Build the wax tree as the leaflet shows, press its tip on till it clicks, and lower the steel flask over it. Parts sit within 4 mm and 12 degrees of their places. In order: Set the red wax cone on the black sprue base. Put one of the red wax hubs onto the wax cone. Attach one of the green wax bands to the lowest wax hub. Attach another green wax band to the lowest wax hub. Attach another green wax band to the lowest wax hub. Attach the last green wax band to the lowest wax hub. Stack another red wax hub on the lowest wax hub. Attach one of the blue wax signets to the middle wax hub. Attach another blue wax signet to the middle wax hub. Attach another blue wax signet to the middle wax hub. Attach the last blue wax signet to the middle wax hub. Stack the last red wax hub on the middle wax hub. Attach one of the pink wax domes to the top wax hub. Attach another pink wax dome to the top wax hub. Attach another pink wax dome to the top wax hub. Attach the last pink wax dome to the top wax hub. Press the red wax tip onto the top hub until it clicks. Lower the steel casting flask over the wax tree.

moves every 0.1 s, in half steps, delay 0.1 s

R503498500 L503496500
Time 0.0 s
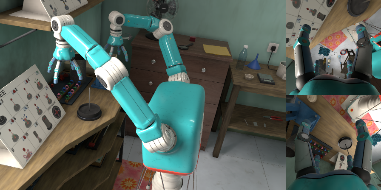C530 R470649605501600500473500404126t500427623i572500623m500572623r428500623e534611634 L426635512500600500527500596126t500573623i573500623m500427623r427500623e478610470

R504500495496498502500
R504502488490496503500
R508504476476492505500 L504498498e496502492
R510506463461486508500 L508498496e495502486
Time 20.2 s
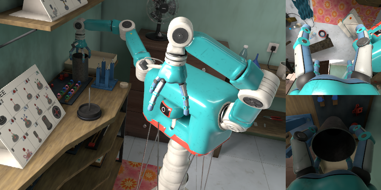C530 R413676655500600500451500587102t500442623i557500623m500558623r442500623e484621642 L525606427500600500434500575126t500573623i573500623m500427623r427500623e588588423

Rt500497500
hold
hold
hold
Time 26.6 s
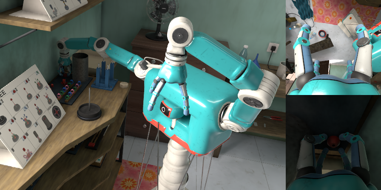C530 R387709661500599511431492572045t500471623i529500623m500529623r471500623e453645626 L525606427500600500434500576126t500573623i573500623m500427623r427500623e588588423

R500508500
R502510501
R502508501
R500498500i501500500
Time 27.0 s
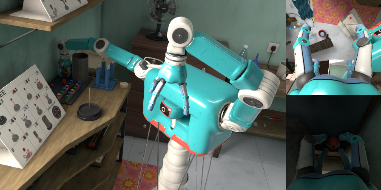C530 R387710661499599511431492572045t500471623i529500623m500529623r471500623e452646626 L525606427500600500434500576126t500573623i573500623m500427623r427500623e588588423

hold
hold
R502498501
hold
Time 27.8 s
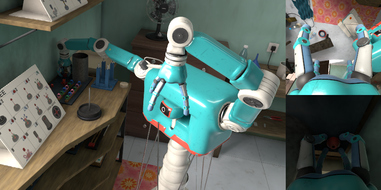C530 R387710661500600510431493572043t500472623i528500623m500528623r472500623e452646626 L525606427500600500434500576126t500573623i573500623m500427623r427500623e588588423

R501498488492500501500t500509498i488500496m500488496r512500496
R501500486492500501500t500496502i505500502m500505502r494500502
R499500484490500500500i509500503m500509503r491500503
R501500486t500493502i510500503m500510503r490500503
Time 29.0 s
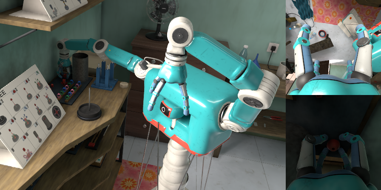C530 R387711657500600501430500572042t500473623i528500623m500528623r471500623e452647625 L525606427500600500434500576126t500573623i573500623m500427623r427500623e588588423

hold
hold
R500500500t500504500i496500500m500496500r504500500
R500502500t500505500i495500500m500495500r505500500
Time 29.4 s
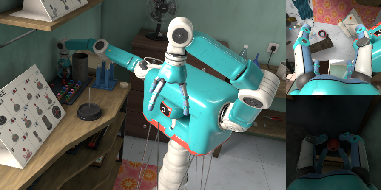C530 R387711657500600501431500572041t500473623i528500623m500528623r472500623e452647625 L525606427500600500434500576126t500573623i573500623m500427623r427500623e588588423

Rt500505500i495500500m500495500r503500500
Rt500505500i495500500m500494500r499500500
Rt500505500i495500500
R503502500498500499500t500501500i495500500m500496500
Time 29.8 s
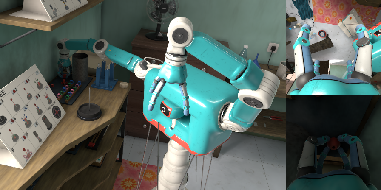C530 R387711657500600501431499572034t500479624i523500623m500526624r474500623e452647625 L525606427500600500434500576126t500573623i573500623m500427623r427500623e588588423

Rt500502499i499500499m500496498r502500499
Rt500505498i494500498m500491497r508500498
Rt500507497i492500497m500488496r510500497
Ri492500497
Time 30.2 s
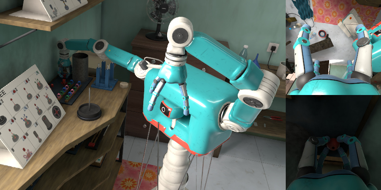C530 R387711657500600501431499572031t500480623i520500623m500525624r475500623e452647625 L525606427500600500434500576126t500573623i573500623m500427623r427500623e588588423

R501502498
hold
hold
R501490498498498499500
R499472494498494499500
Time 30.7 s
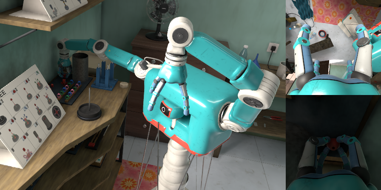C530 R387710657501600501430500572030t500481623i520500623m500525624r475500623e451648625 L525606427500600500434500576126t500573623i573500623m500427623r427500623e588588423

R494444481500482500500
R494424465500470500500
R504422451500462500500
R518430439500460500500
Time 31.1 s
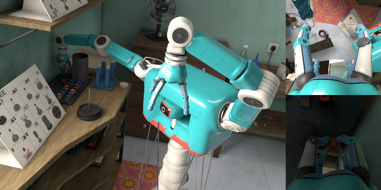C530 R386697650501600501417500556030t500481623i520500623m500525624r475500623e455637627 L525606427500600500434500575126t500573623i573500623m500427623r427500623e588588423

R533438430500458500500
R548448419500456500500
R560458410498454499500
R566466405498454499500
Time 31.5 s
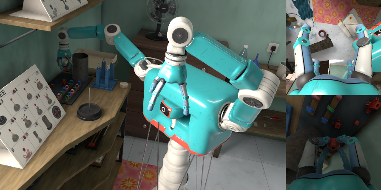C530 R394686635500600502405500530030t500481623i520500623m500524624r475500623e464626632 L525606427500600500434500576126t500573623i573500623m500427623r427500623e588588423

R569470404498454499500
R569468404498454499500
R568466403498452499500
R566464405497450498500
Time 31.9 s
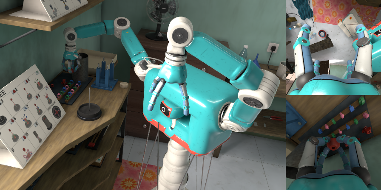C530 R411679611500600502400500491030t500481623i520500623m500524624r475500623e477614636 L525606427500600500434500575126t500573623i573500623m500427623r427500623e588588423

R566460405497450498500
R565460404500450497500
R564460405500450497500
R564462405498450499500
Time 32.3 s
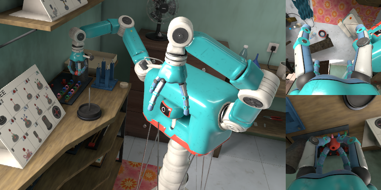C530 R425670590501600501411502454030t500481623i520500623m500524624r475500623e479614636 L525606427500600500434500575126t500573623i573500623m500427623r427500623e588588423

R564462405498450499500
R564462405498450499500
R559466412498454499500
R553470422498460499500
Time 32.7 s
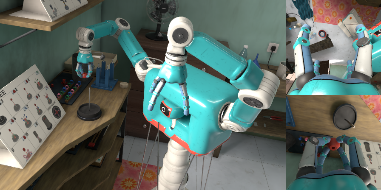C530 R438663569501600501434501425030t500481623i520500623m500524624r475500623e469619633 L525606427500600500434500576126t500573623i573500623m500427623r427500623e588588423

R543478440500468497500i494500498m501490496
R526490462500480500500
R513500482500490500500
R506500495
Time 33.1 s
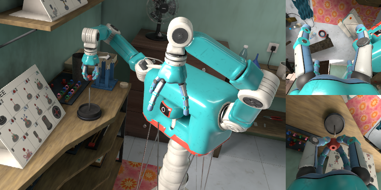C530 R445661559501600501448502415030t500481623i520500623m500524623r475500623e459625627 L525606427500600500434500576126t500573623i573500623m500427623r427500623e588588423

hold
hold
hold
hold
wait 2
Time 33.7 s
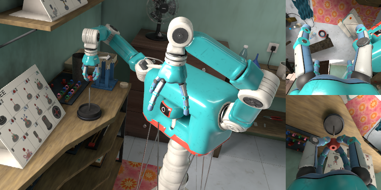C530 R445661559501600501448502414030t500481623i520500623m500524623r475500623e459625627 L525606427500600500434500575126t500573623i573500623m500427623r427500623e588588423

R500508500
R500520500
R498532499m501490496
R498540499m501490496
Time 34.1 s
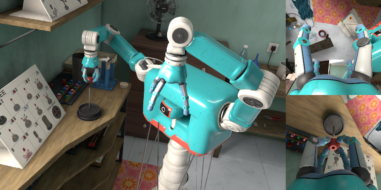C530 R445664559501600501448502414030t500481623i520500623m500524623r475500623e460625627 L525606427500600500434500576126t500573623i573500623m500427623r427500623e588588423

R498536499m501490496
R500524500m501490497
R500510500m501490497
R502502501m501490497
